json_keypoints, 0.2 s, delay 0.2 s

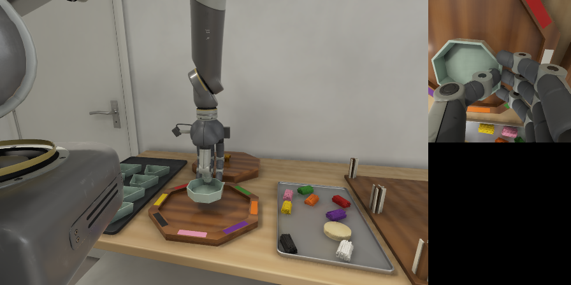R 502 -212 903, 0 0 -100, 98 -18 -1, 0, tips 0 -10 175, 30 4 176, 0 10 178, -30 5 177. Base. Camera -155 -222 1193, 96 -1 -27, -2 -100 -2
{"arm": {"points": [502.8, -212.5, 1023.3, 492.4, -210.3, 903.4, 512.1, -214.0, 903.2], "thumb": [0.0, -9.7, 174.6], "index": [30.3, 4.0, 175.8], "middle": [0.0, 10.1, 178.0], "ring": [-30.3, 5.0, 176.8]}, "base": [0.0, 0.0, 0.000]}

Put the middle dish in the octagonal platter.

{"arm": {"points": [505.2, -211.5, 1019.4, 492.5, -210.0, 899.6, 512.1, -213.7, 899.2], "thumb": [0.0, 13.5, 160.9], "index": [30.3, -5.1, 171.3], "middle": [0.0, -8.8, 169.1], "ring": [-30.3, -5.3, 171.7]}}
